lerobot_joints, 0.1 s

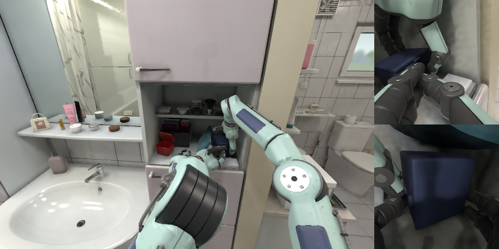R joints -8 54 31 39 -88 90 -9, 859 -138 72, 50 -10 -86, 86 17 48, 96, tips 0 -60 177, 15 59 178, -15 59 178. L joints 120 -58 114 101 115 72 -63, 759 -110 54, 68 -71 -19, -73 -66 -17, 0, tips 0 -26 171, 15 -31 191, -15 -31 192. Torso joints 520. Camera 62 9 515, 91 9 -40, 10 -99 0
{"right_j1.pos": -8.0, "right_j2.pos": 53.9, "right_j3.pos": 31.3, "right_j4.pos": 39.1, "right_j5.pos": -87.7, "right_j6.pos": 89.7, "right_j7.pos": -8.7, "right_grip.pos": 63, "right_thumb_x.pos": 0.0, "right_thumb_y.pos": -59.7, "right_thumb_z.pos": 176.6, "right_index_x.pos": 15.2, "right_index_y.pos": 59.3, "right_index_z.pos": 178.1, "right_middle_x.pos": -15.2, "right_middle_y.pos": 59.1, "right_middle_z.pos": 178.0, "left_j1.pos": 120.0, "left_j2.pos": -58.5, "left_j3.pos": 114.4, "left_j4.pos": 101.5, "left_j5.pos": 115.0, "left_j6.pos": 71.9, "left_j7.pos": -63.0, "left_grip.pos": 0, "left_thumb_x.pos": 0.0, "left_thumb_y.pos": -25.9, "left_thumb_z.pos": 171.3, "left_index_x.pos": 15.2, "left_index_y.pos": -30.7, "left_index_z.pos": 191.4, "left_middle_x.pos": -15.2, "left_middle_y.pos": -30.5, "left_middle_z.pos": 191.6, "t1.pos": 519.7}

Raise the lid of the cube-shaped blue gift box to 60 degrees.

{"right_j1.pos": -7.3, "right_j2.pos": 53.9, "right_j3.pos": 31.5, "right_j4.pos": 40.1, "right_j5.pos": -87.4, "right_j6.pos": 88.6, "right_j7.pos": -7.8, "right_grip.pos": 54, "right_thumb_x.pos": 0.0, "right_thumb_y.pos": -28.3, "right_thumb_z.pos": 172.9, "right_index_x.pos": 15.2, "right_index_y.pos": 33.6, "right_index_z.pos": 176.1, "right_middle_x.pos": -15.2, "right_middle_y.pos": 32.3, "right_middle_z.pos": 176.1, "left_j1.pos": 120.1, "left_j2.pos": -58.6, "left_j3.pos": 114.4, "left_j4.pos": 101.3, "left_j5.pos": 115.1, "left_j6.pos": 71.7, "left_j7.pos": -62.9, "left_grip.pos": 0, "left_thumb_x.pos": 0.0, "left_thumb_y.pos": -42.4, "left_thumb_z.pos": 158.3, "left_index_x.pos": 15.2, "left_index_y.pos": -19.5, "left_index_z.pos": 189.5, "left_middle_x.pos": -15.2, "left_middle_y.pos": -20.3, "left_middle_z.pos": 190.6, "t1.pos": 519.6}
